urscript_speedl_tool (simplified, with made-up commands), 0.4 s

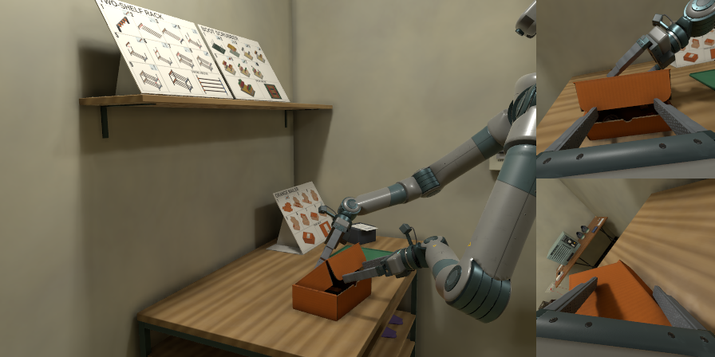R 162 482 1387, -49 60 -64, -14 67 73, 128. L 268 473 1301, -73 40 55, 60 -1 80, 128. Base. Camera 1412, 0 13 99, 100 2 0

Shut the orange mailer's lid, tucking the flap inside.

right: speedl(in_tool([-0.024, 0.017, 0.020, 0.01, 0.00, -0.16]), a=5)
right: rq_move(0)
left: speedl(in_tool([-0.027, 0.000, 0.016, -0.01, 0.00, 0.00]), a=5)
left: rq_move(0)
set_base([0.000, 0.000, 0.000])
